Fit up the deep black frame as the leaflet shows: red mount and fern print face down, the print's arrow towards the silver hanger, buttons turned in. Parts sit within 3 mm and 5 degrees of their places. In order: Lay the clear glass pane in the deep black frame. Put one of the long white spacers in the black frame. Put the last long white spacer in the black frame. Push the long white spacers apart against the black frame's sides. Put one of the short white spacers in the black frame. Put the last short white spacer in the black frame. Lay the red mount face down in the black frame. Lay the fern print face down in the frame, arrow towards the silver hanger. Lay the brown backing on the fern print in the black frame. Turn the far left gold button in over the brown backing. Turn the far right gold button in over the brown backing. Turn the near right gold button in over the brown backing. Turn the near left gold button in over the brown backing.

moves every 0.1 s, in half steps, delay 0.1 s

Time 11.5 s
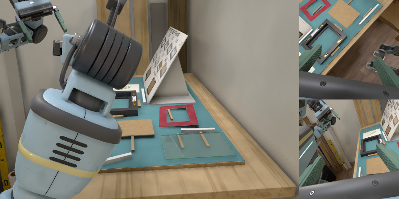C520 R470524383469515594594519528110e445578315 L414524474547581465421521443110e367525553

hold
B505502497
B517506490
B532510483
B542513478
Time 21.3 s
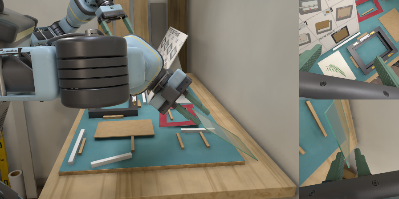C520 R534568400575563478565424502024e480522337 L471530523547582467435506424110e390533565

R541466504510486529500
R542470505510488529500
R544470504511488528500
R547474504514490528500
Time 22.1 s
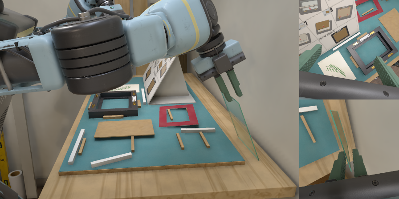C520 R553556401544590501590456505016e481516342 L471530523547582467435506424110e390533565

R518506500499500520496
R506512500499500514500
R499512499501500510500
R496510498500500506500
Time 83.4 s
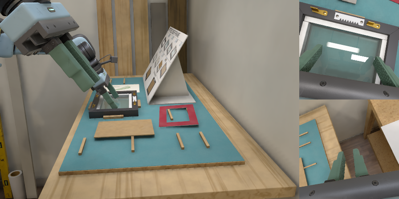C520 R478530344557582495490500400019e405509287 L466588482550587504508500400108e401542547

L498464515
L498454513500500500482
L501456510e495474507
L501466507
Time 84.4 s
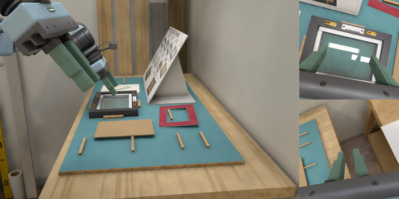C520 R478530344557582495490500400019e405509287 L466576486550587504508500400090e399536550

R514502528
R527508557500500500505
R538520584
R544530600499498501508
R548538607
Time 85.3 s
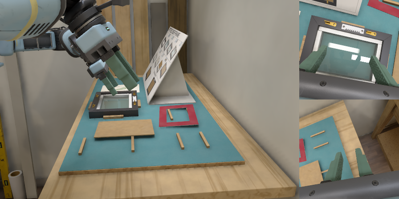C520 R493540377557582495492500400028e429506311 L466576486550587504508500400090e399537550

R548550605500498500500
R547550603e541516603
R545552602500498500507e534518601
R545554602
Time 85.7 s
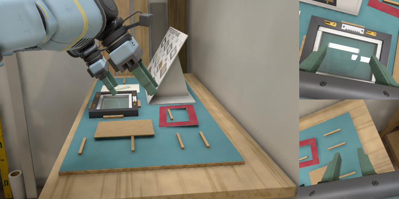C520 R503551400556583496493500400035e440509333 L466576486550587504508500400090e399537550

R547556600500498497500
R548560599
R547564595501498499500
R545564586
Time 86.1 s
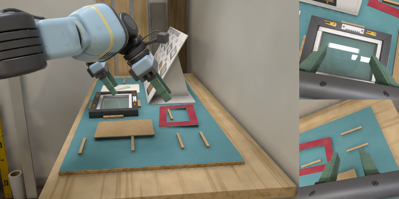C520 R513563421556583496493500400042e444517357 L466576486550587504508500400090e399537550

R540562574
R531552553499498499500
R522538534
R515520514
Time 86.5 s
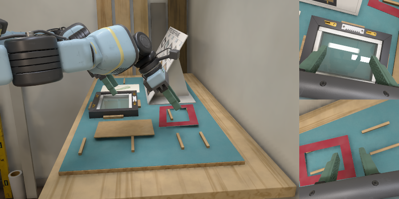C520 R521577437556583497495500400042e442527380 L466576486550587504508500400090e399537550

R505506503
hold
hold
R504522502501500499500
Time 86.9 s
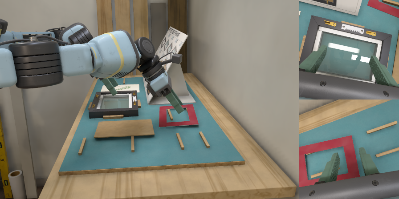C520 R523579439556583497495499400042e440529384 L466576486550587504508500400090e399537550

R508542503
R511550503
R511542503
R510536502
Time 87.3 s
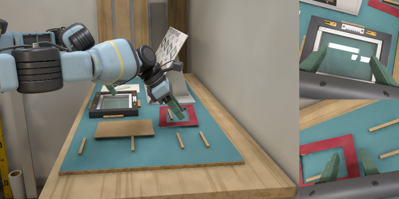C520 R524586440557582497495500400042e439533387 L466576486550587504508500400090e399537550

R506528500
R503514500
hold
hold
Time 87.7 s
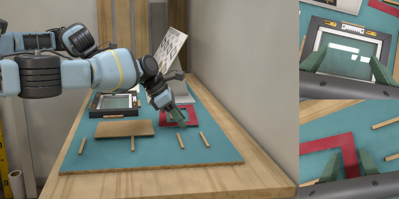C520 R526592440557582497495500400042e437537391 L466576486550587504508500400090e399537550

R500500500500500500484
hold
hold
hold
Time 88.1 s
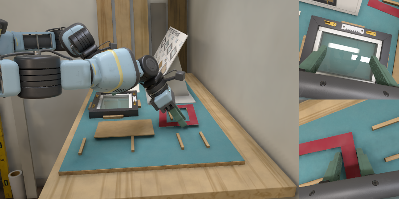C520 R526592440557582497495500400029e437537391 L466576486550587504508500400090e399537550

hold
R500500500500500500496
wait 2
R487482501 L499478499494496500500
R473466500501498499500 L497456497489492502490
R465456494506494497500 L496440496484490503500
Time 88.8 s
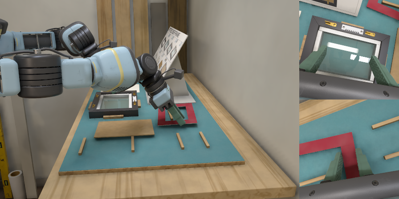C520 R524590440557582497495500400028e438536389 L466573486550587503510497401089e399537550

R461456492509488498500 L496438493484488503500e500470500
R459450494510486496500 L495436494484486503500
R455448495514480495500 L495430494481484506488
R445444493521472497500 L493422495478482509500
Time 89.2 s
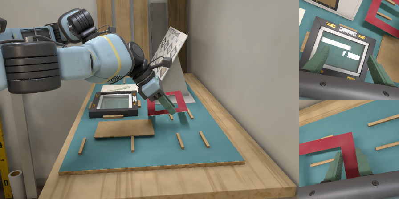C520 R516579439560580508504507400028e444528371 L465560484547588497520486403073e399531550

R440432492527466497500 L493410493478480509488
R435432502534460502500 L491398490475476511500
R434434513539454508500 L491392490475472514487
R442438528537452515500 L491390490475470517500e522448477
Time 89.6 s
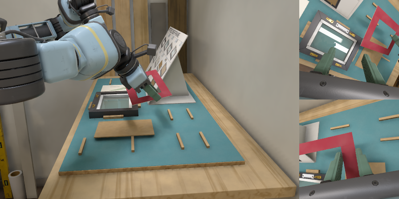C520 R503566439554574539529527408028e445524348 L463539483541590488537471412049e401524548

R451446538534452520500 L491390490476470519493e523444474
R459454553531452526500 L491396490478470520500
R468458563527452530500 L492406491480470520500e503426476
R474466569518454532500 L495432491486472518500e490424482
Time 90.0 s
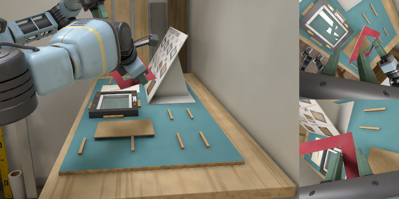C520 R492555448523567571551554433028e444528340 L461516480531593480559465428036e406513543

R475468568512458532500 L497454494489478512500
R477472558509470525500 L499480496494488508500
R482480543505482514500 L501494499
R490488522500492506500
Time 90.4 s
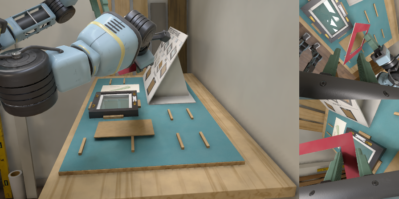C520 R487548461489561578554570453028e445531359 L460508479526594478572466439036e405502539

hold
R500500500500500500500
hold
R500500500
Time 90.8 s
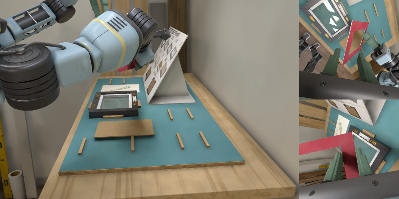C520 R487548463486561578554571454028e445530363 L460508479526594478571466439036e406502539

hold
L500504500496500496500
L500514500488500487500
L500522500483500481500
L501526501480500478500
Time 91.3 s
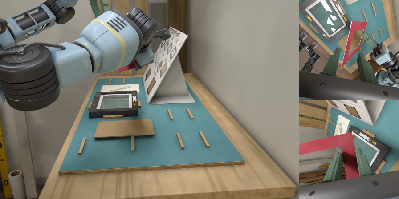C520 R487547463486561578554571454028e445530363 L460509479530592474570461440036e404505542

L501526499479500476500
L501526499480500475500
L504526496483500478500
L509526492484500482500
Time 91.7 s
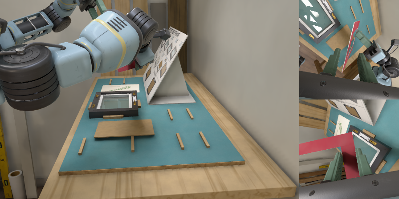C520 R487547463486561578554571454028e445530363 L460515479545580461561441448036e395514551

L513522488487500485500
L515520487489500488500
L512516489493500493500
hold
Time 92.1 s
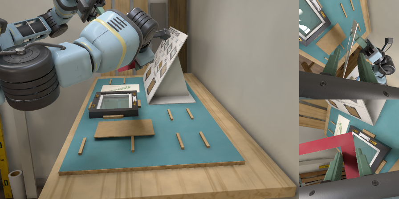C520 R487547463486561578554571454028e445530363 L463520477554570454553429454036e391520554

hold
hold
L500500500500500500464
hold
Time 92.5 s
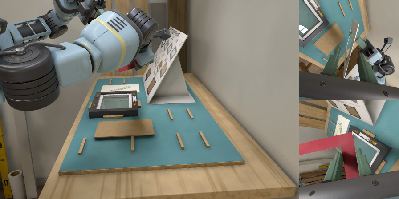C520 R487547463486561578554571454028e445530363 L464521476555569453553428455035e391520554

hold
hold
hold
hold
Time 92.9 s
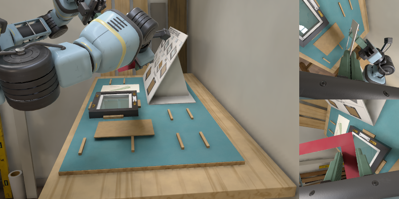C520 R487547463486561578554571454028e445530363 L464521476555569453553428455000e391520554

hold
hold
R500500500500500500514
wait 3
R501496489500500497500
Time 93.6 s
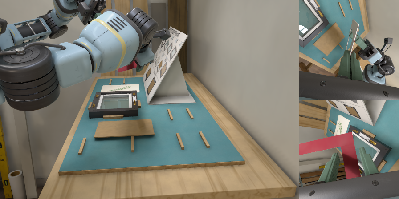C520 R487547463486561578554571454042e445530363 L464521476555569453553428455000e391520554

R502486469498504491500
R493482444494508484500 L500500500504506499500
R477486427490510477500 L500502500510516496500
R461496414487512474500 L500506500516528491500
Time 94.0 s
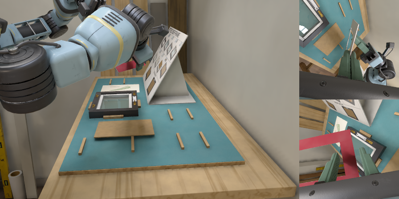C520 R486545457493564577557566451042e445529355 L464521476554569453552428454000e391520554

R448506409484514474500 L501510501522538486500
R438514410480514475500 L501512501526546482500
R432520413476512476500 L501510501529552479500
R430524415474510477500 L503512503528556477500e506504497
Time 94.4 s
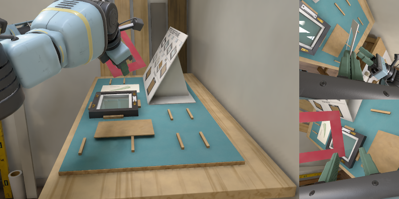C520 R476546438514572568562547438042e441523330 L464523476548572450529433432000e392522554

R431526420474510480500 L503512506527556476500e506506497
R437524430475508485500e471468453 L501512504525556474500e506506497
R453518445478506490500 L503512503524558476500
R471508464485504495500 L504510504523558474500
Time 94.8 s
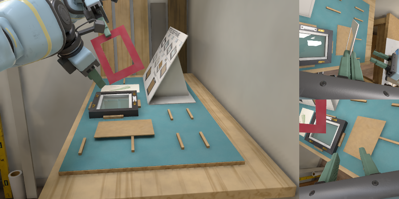C520 R462551421531579553562526426042e434517316 L464525477540574447487447416000e394523553

R487508482492502500500 L504516504523556474500
L503514506521556473500
L501514504520558474500
L503512506518558473500
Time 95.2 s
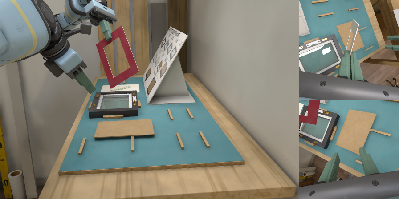C520 R458552416534582547561519423042e433514314 L465528478532576444444468424000e396525552

L503514506518558473500
L503514506518558473500
L503514506517558471500
L503514506514560471500e510504493
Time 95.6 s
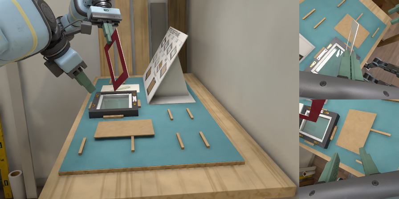C520 R458552416533582547561519423042e433514314 L465531479523579443412492453000e399527550

L501512507513560472500
L501512507513558472500
L502514509513558472500
L504516507511560471500
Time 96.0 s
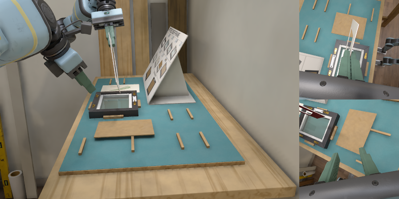C520 R458552416533582547561519423042e433514314 L466534481515580443401515494000e401529548

L504516507510560472500
L501514507510560472500
L501514507507560472500
L502516509507560472500
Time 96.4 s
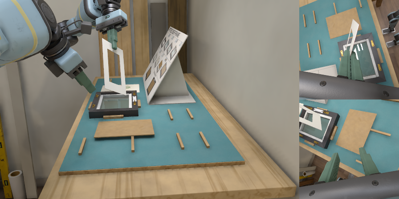C520 R458552416533582547561519423042e433514314 L467537482508583444414534538000e404531546

L502518509507560472500
L502518509506560473500
L502518509504560472500e509504492
L504518507503558473500e507502493
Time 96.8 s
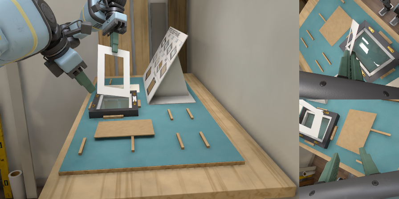C520 R458552416533582547561519423042e433514314 L467541484501584446447546572000e407533544

L503516506503552476500
L501514504502542482500
L500510503502530487500
L500508500502518493500
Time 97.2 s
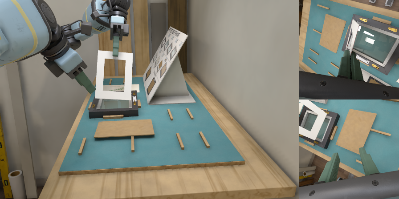C520 R458552416533582547561519423042e433514314 L468544486496586449486550585000e408534542

hold
hold
hold
L500502503499498499500
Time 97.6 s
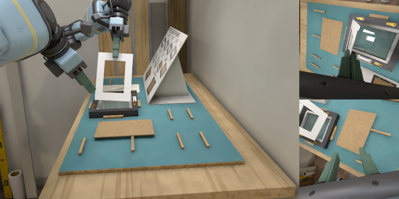C520 R458552416533582547561519423042e433514314 L468545485494586450495550587000e409535542

L498506504499494499500
L499516501
L499526499
L501528499
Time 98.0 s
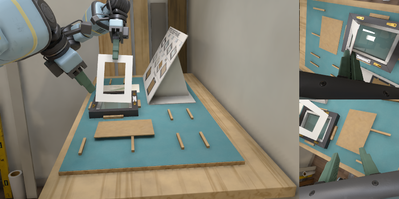C520 R458552416533582547561519423042e433514314 L467547486496586449493550586000e408536543

L503524497
L506514495
L505506493500498497500
L497502494500498494500
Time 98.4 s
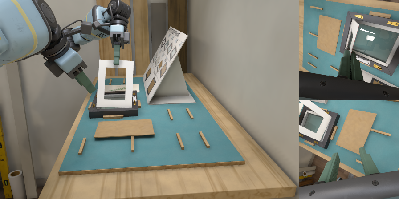C520 R458552416533582547561519423042e433514314 L468552485496586449493550586000e407538543

L493504495500496492500
L492504497500494492500
L493504495500494492500
L495502494
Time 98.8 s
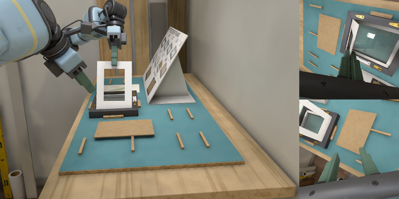C520 R458552416533582547561519423042e433514314 L466552484501586450493550586000e405539545

L496502493500498494510
L497502494500498494509
L499502499500498497500
hold
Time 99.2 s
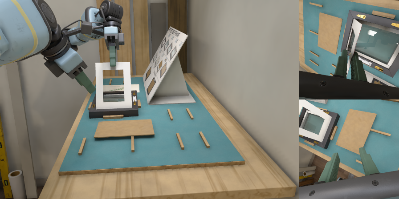C520 R458552416533582547561519423042e433514314 L465553483505586450493550586008e403540546

L498502504500500500510
L496510520
L494518535500502503508
L493530546
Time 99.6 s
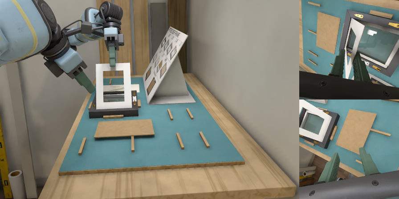C520 R458552416533582547561519423042e433514314 L465554486505587450493550586025e402540547

L496540549
L496546547
L495550542
L495554534504500499500
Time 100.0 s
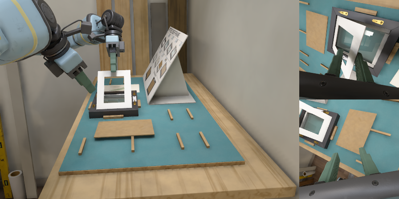C520 R458552416533582547561519423042e433514314 L464563496504586450493550586026e396542551

L497556530508500500500
L497552521511500501500
L499548517511500501500
L498540513511500501500
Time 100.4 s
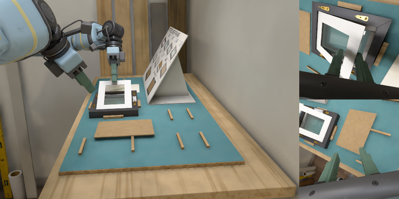C520 R458552416533582547561519423042e433514314 L463574501504589455493545589026e392545553

L498536510510500502500
L498530507507500502500
L500524506506500500500
L500516506
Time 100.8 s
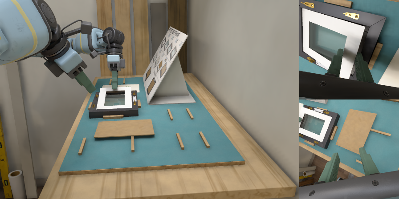C520 R458552416533582547561519423042e433514314 L463582503503592461492539592026e391547553

L500508508503500500500
L499500511
L499490511
L499472511
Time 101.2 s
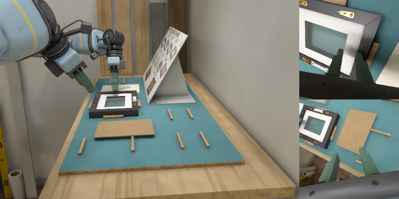C520 R458552416533582547561519423042e433514314 L463583505503593463492538592026e391547553

L498454513e501476504
L498450513
L499458511
L500478506
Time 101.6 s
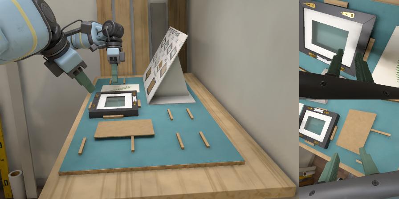C520 R458552416533582547561519423042e433514314 L463574508503593463493537592026e390543554

hold
L500500500
hold
L500498503500496500500
L499490511497484500500
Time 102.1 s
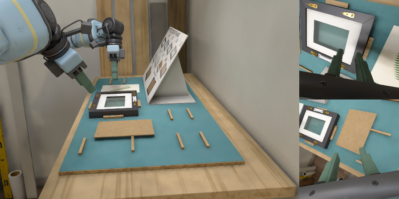C520 R458552416533582547561519423042e433514314 L463572508503593463492538592026e391542554

L497480524496468498504
L496478541493450498500
L494482554492440497500
L494490562492436494500
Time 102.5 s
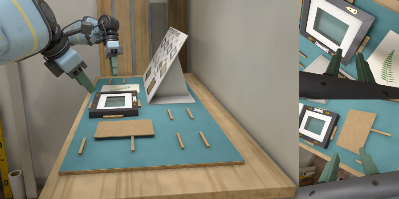C520 R458552416533582547561519423042e433514314 L462568515515591461467541585030e385541557

L494498565493434495500
L496506568493434495500
L499514568493436493500
L501526564495438491500
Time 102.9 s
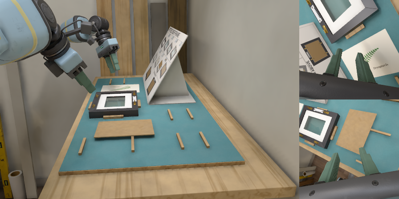C520 R458552416533582547561519423042e433514314 L462569529535588468433548558030e370537562

L505534557498442491500
L508538541497454494500
L510536526499468496500
L506522513500484497500
